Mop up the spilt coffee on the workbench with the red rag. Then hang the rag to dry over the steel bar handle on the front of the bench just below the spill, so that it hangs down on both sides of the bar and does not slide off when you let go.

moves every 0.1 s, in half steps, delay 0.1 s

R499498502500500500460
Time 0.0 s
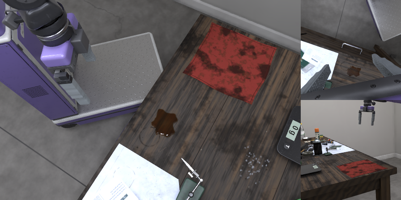C567 R456629317511599490499510599110e512573380

R504498502500506500460
R512500502498516499460
R524502501496528498500
R536506501497542496460
R547508500497554496500
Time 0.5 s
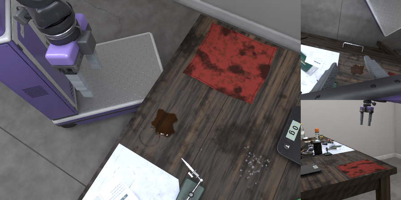C567 R462631317510599486520512597050e518574383

R551510502497560496500
R553510503497562494500
R552508500494562490500
R554508501494562490500
R553508503495560488500
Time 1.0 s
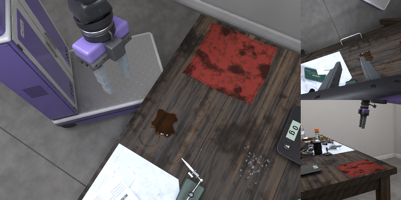C567 R475633317507597478567512573049e531576389

R552508504493560487500
R554508505494562486500
R554508505495560484500
R552506504494560481500
R553506507495560479500
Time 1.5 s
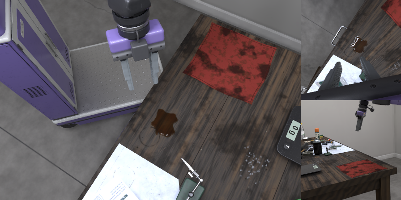C567 R491637318505595469598501517049e547579400

R554508508495558479500
R554510508498558478500e537512537
R553510512501558476500e529510531
R551510511502558474500
R553510512502558474500
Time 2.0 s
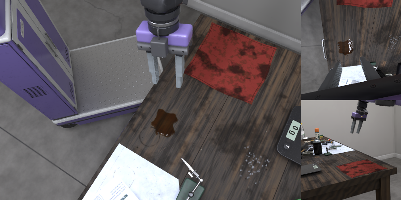C567 R506640320507593465590480463049e556581410

R554512513504558475500
R553512512504558475500
R552512513507558474500
R553514516507556474500
R553514516506556476500
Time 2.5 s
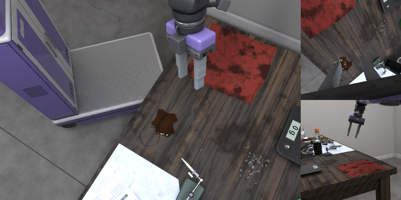C567 R522644323510593465550465421049e562580418

R553516516507558474500
R551518515507558474500
R553518516508558477500
R552520518508558477500
R552520518508558477500
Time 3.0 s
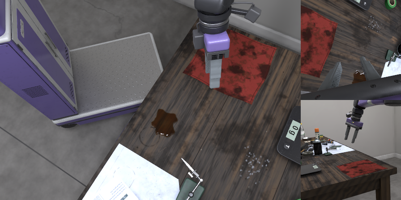C567 R536650328512593465492466406049e567581427

R552522518508558477500
R551524520508558477500
R548528520507558479500
R550530521507558479500
R550530521507560479500
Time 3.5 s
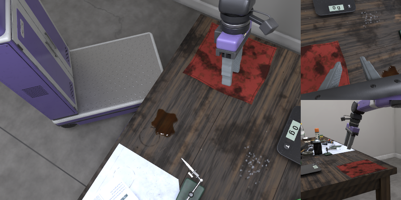C567 R551658333512593465438480425049e571583436

R548532520507560479500
R546532520505556478500
R544530520506552480500
R534524518506544485500
R523516512503530490500
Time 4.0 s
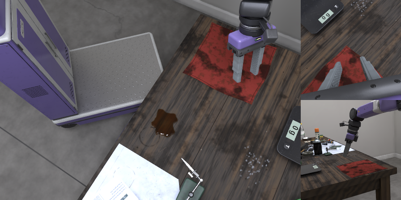C567 R562666338511593465408496461049e573586443

R512508506501516494500
hold
R500498500501502498500
hold
hold
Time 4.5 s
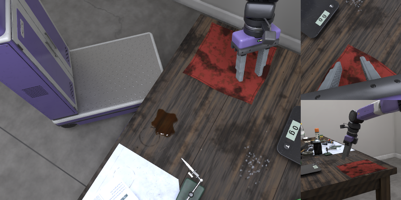C567 R565668339510593465404500472049e574587445

R501504498
R502518492
R505532487
R507542481498502499500
R508544484
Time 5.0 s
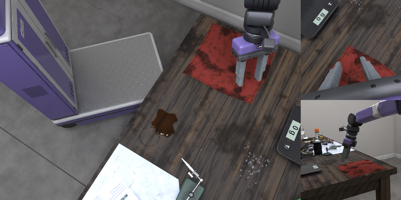C567 R566674336510593465404500472049e574590443

R503540490
R500532496
R501524498
R500514500
hold
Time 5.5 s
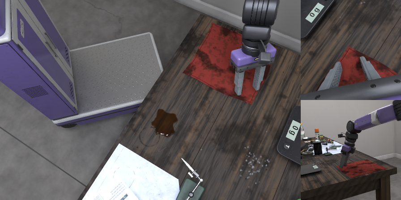C567 R567683334510593464404500473049e573597440

hold
R499508502500500500490
R499508502500500500490
R499508502502500501490
R499508502502500501490
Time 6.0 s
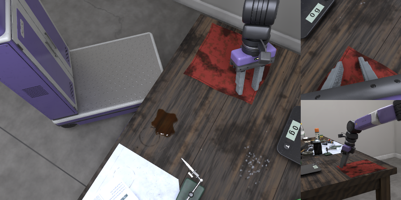C567 R567683334510593464404500473039e573597440

R499508502500500500490
R498508504500500500490
R498508504502500501490
R498510504502500501490
R498508504500500500490
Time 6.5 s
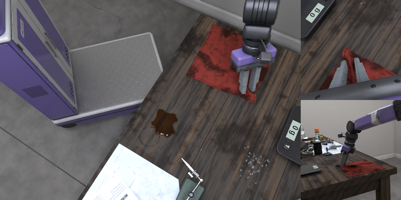C567 R567683334510593463404500473013e573597440

R496508503500500500494
R498510504502500501495
hold
hold
hold
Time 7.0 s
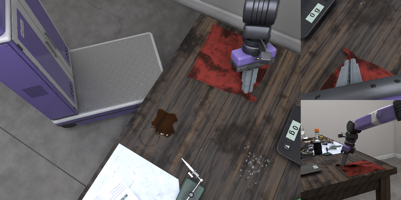C567 R567683334510592463404500473003e573597440

hold
hold
hold
hold
hold
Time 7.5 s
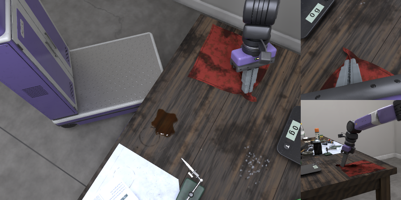C567 R567683334510592463404500473003e573597440

hold
hold
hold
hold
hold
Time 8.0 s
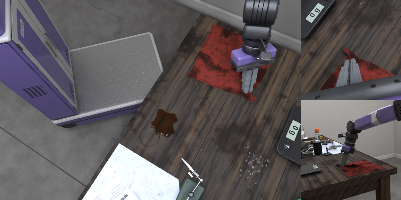C567 R567683334510592463404500473003e573597440

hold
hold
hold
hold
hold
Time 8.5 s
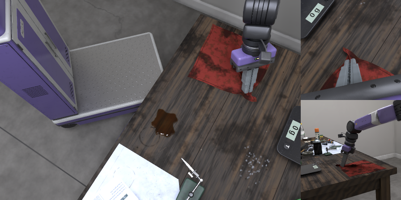C567 R567683334510592463404500473003e573597440

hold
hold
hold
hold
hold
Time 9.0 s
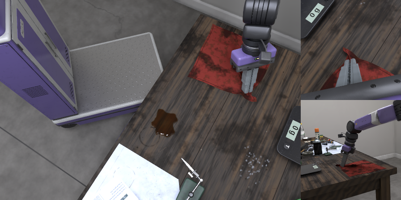C567 R567683334510592463404500473003e573597440

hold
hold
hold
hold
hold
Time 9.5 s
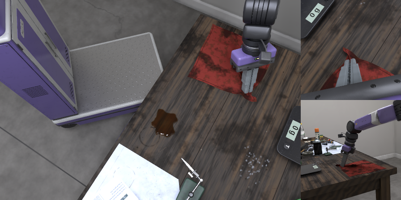C567 R567683334510592463404500473003e573597440

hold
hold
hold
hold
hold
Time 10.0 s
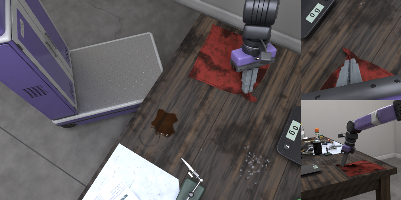C567 R567683334510592463404500473003e573597440

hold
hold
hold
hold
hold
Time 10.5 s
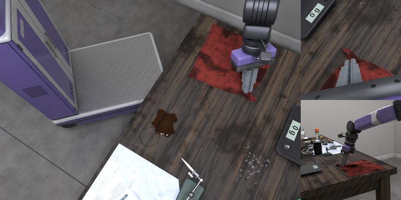C567 R567683334510592463404500473003e573597440

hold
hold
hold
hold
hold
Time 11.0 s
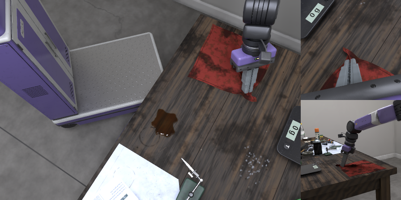C567 R567683334510592463404500473003e573597440

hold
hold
R497504501
R493490501
R486466497
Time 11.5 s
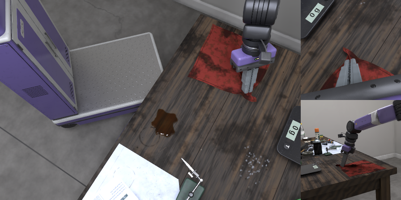C567 R567682334510593464404500473003e573597440

R480432490
R475408487
R471396487
R468394488
R465396484
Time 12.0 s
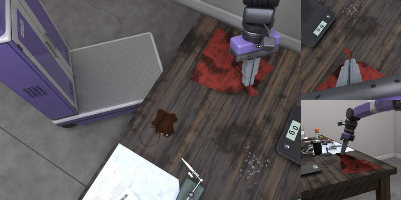C567 R560659330510593464404500473003e571582438

R458400481
R449406476
R441412471
R432424467499496502500
R423434462499492502500
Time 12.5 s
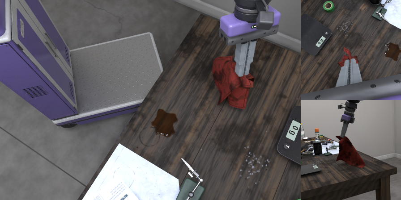C567 R545634323510593464404499472003e564569429

R414448457498492504500
R409458455498492504500
R407470454498492504500
R405478453498492504500
R408482456498492504500
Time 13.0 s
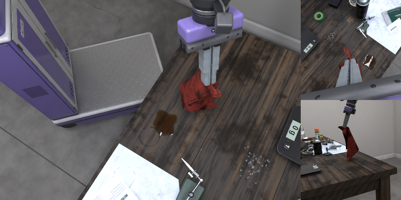C567 R521624310510593463407496464003e551563412

R415484460498494504500
R435488469498496504500
R456490480499496502500
R480494492
hold
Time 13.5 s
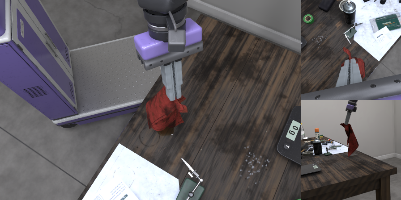C567 R505622302510593463408494460003e541562402

R499498502
hold
hold
hold
R500496504
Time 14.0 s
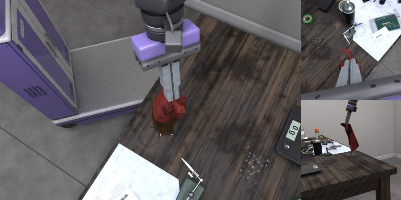C567 R505622302509592463408494460003e541562401

hold
hold
R499496502
hold
hold
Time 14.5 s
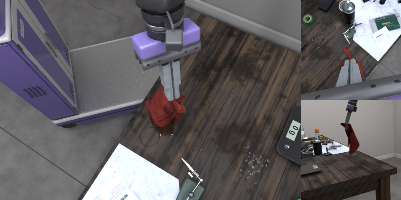C567 R505621303509592463408494460003e541562402

hold
hold
hold
hold
R499516502
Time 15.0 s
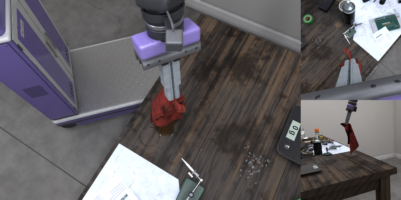C567 R505621303509592463408494460003e541562402

R500536500
R502562496
R502582492
R504596493
R504600493
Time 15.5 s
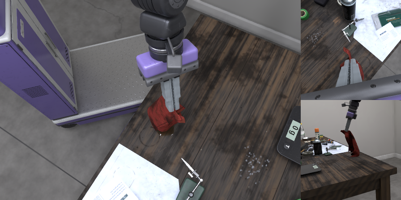C567 R506638301509593463408494460003e543568400

R502600492
R502600492
R507598495
R514592498
R526576507
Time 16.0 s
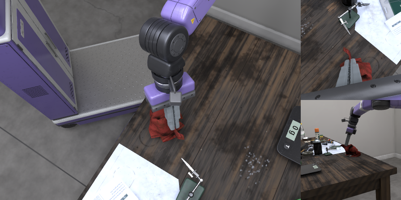C567 R508666299509593463408494460003e543584396

R533562515
R529546531
R515534544
R492516550
R467504550
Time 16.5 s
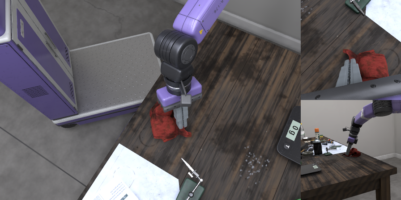C567 R513681307509592463408493461003e550592402

R448498536
R438498515
R437498492
R444498469
R462496451
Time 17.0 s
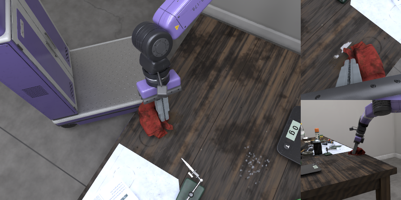C567 R498682309510592463408494460003e544592396

R481496441
R507498438
R529498445
R549496462
R560496484
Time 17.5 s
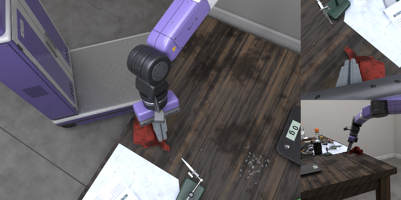C567 R500682295509593464408494460003e537595390

R562496510
R556498531
R540498548
R520496560
R496496563
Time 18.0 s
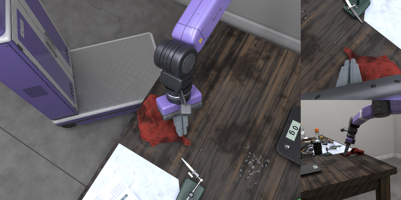C567 R515681303509592463408493461003e548593399

R474498559
R453498543
R441498526
R436498501
R440498478
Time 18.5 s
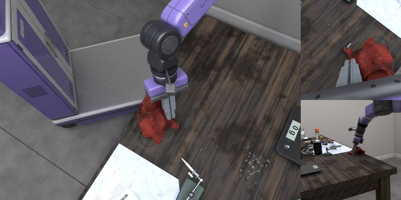C567 R503681312510592463408494460003e548591399

R452498457
R472496445
R497496440
R521498443
R542498454
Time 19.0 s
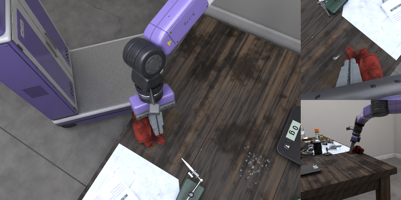C567 R497681299509593464408494460003e538594391

R554496470
R553496485
R543498495
R523498499
R506496501
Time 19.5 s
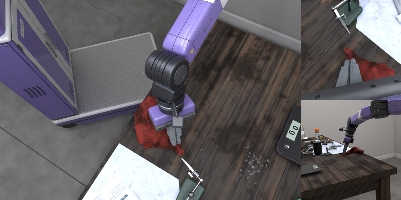C567 R510682292509593463408493460003e539596392

hold
hold
R496480503496506500500
R494460503493512501500
R490436506488518501500
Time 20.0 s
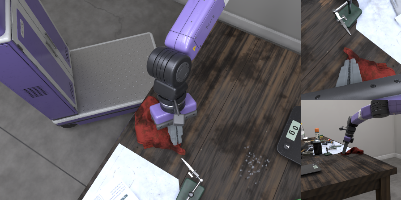C567 R510678293507591460407492465003e541594394

R483414507487524500500
R480402508484530501500
R480398508483532502500e538466540
R482398509481530501500
R479398510482530500500
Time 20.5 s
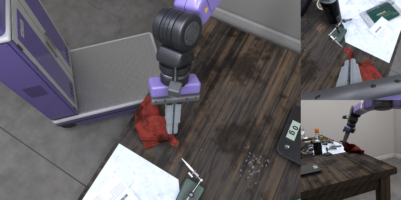C567 R505655294496585448401489489003e549585402

R474404511484532501500
R470412514483532502500
R465422516481532501500
R456432520481530501500
R439440527483530502500
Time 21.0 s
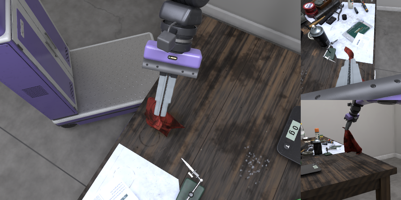C567 R496629298476574437403489524003e558578413

R423444535484532501500
R410458539484530501500
R403472544484530501500
R397484546483530502500
R400492545483528502500
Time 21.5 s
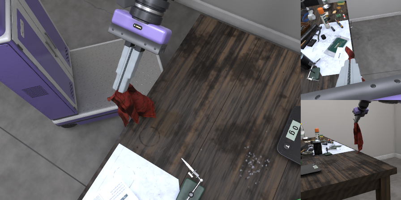C567 R474620308459565436413495549003e559577415

R413500538486526502500
R436506528488524501500
R481520506493516501500
R522532484
R537532476
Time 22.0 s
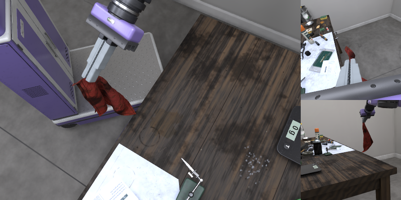C567 R461624312446558438425500566003e559585413

R530524482
R518510491
R505502498
hold
hold
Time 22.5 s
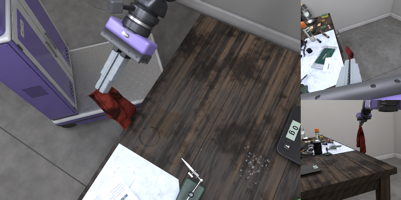C567 R465628310446558439425500566003e560588414

hold
hold
hold
R497496501
hold
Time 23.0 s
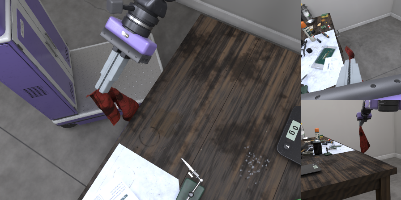C567 R465628310446558439425500566003e560588414

hold
R499498502
hold
hold
hold
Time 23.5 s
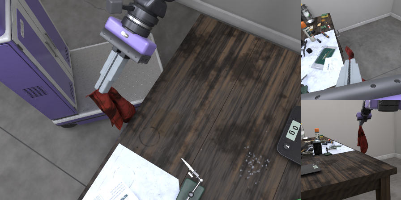C567 R465628310446558438425500566003e560588414

hold
hold
hold
hold
hold
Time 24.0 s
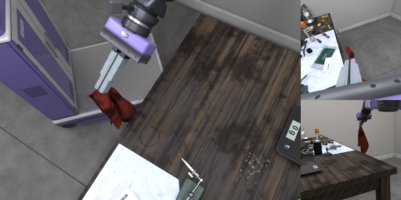C567 R465628310446558439425500566003e560588414

hold
hold
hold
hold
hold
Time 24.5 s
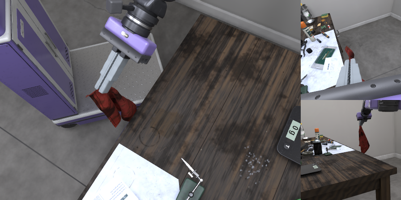C567 R465628310446558439425500566003e560588414

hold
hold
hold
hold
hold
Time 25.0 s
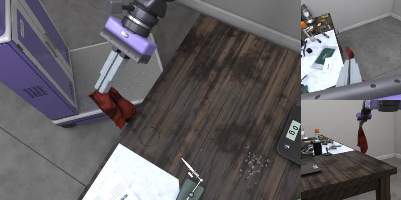C567 R465628310446558439425500566003e560588414

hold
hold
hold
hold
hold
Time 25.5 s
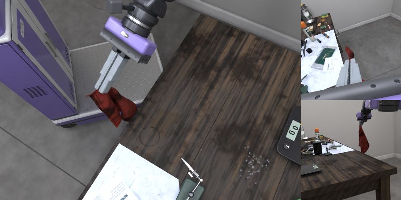C567 R465628310446558439425500566003e560588414

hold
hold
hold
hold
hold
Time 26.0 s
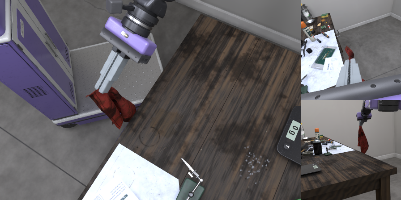C567 R465628310446558439425500566003e560588414

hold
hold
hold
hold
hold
